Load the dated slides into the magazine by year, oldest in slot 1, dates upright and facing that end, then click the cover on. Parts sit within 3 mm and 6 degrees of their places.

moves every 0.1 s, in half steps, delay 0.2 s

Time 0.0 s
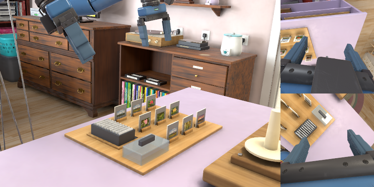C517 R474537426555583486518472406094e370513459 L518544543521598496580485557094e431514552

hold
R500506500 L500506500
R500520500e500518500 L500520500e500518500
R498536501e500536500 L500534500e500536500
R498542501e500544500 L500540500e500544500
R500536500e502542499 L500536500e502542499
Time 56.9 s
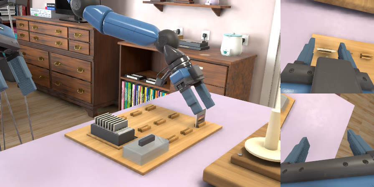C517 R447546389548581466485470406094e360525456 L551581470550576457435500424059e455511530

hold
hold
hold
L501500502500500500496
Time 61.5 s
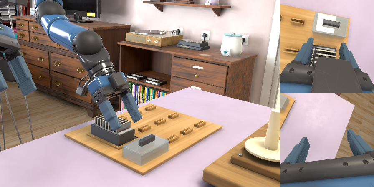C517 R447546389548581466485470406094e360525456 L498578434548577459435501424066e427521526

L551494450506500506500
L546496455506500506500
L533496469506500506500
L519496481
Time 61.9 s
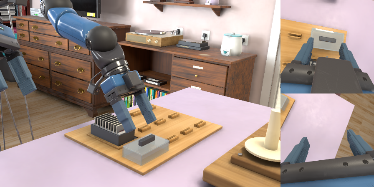C517 R447546389548581466485470406094e360525456 L508577425545581462435500424066e437512512

L509496491
hold
hold
hold
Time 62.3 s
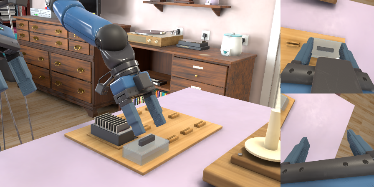C517 R447546389548581466485470406094e360525456 L510576422544582463435500424066e441508508

hold
L500526500
L498548501500500500477
L498538501
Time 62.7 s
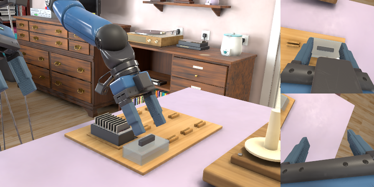C517 R447546389548581466485470406094e360525456 L510578422544582463435500424066e441507507

L500512500
hold
hold
hold
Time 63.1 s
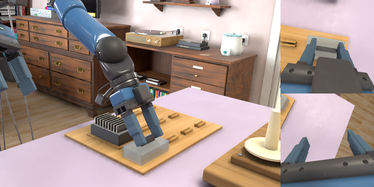C517 R447546389548581466485470406094e360525456 L510583423544582463435500424049e442505506

hold
L500500500500500500492
hold
hold
L495484503500506500500
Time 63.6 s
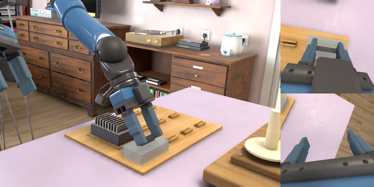C517 R447546389548581466485470406094e360525456 L510583423544582463435500424049e442505506

L490468507500516500500
L483458511501538502500
L477450512498560501500
L470446516498574501500
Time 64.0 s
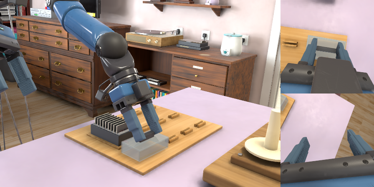C517 R447546389548581466485470406094e360525456 L509579423540582459428500431049e440510512

L466446521500580500500
L457456530500584500500
L450468538500584500500
L445486545501584502500
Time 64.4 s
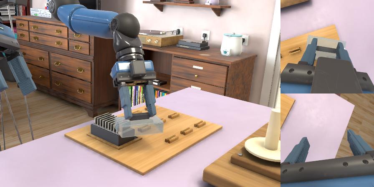C517 R447546389548581466485470406094e360525456 L502567428512582444402500479049e441514520

L442500549501582502500
L447510546501574502500
L458516540500564500500
L472516528500546500500
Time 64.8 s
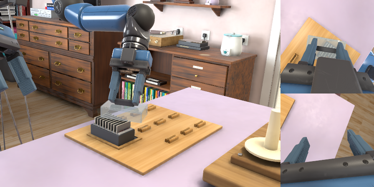C517 R447546389548581466485470406094e360525456 L490565437478582447408500540049e444513522

L482512517501526502500
L491506509501512502500
L497502504
hold
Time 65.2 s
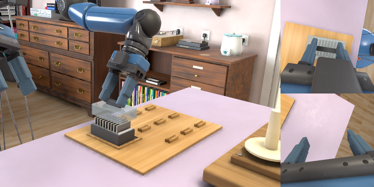C517 R447546389548581466485470406094e360525456 L484568443463582456424500565049e447512521

hold
L500508500
L500518500498500501500
L500526500
L500526500
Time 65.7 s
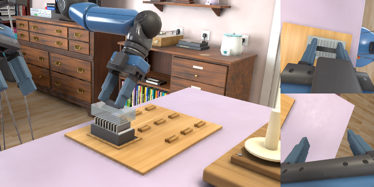C517 R447546389548581466485470406094e360525456 L484570443462582456424500565049e447512521

L500522500
L498518501
L498518501
L498522501
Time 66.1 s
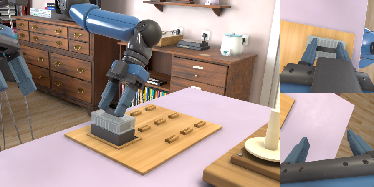C517 R447546389548581466485470406094e360525456 L484575443462581456424500565049e448511520

hold
L498522501
hold
hold
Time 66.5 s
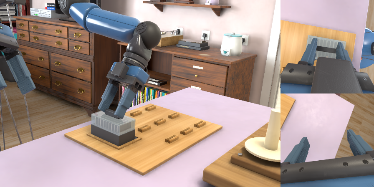C517 R446545389549581466485470406094e359525456 L484575443462581455424501565049e448510520

L498518501
L498512501
L498504501502500499515
L498502501
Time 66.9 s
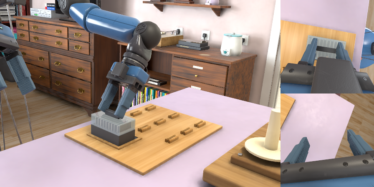C517 R446545389549581466485470406094e359525456 L484575443462581455424501565049e448511520

hold
hold
L498496501500500500506
L498480501
